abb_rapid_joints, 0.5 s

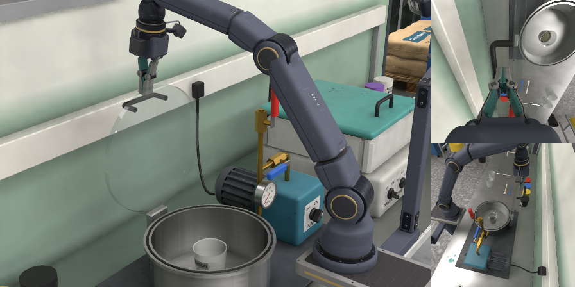R joints -12 26 -4 48 0 96 99, 588 79 1290, 17 0 -99, -99 0 -17, 0. Camera -357 1018 1716, 57 -72 -39, -79 -62 -1
MoveAbsJ [-12.2,26.1,-3.9,48.3,0.3,95.9,98.7], vmax, fine, tool0;
g_MoveTo 0.0;

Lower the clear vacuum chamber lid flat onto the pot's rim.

MoveAbsJ [-11.2,33.5,-3.9,35.4,0.9,101.7,98.2], vmax, fine, tool0;
g_MoveTo 30.0;
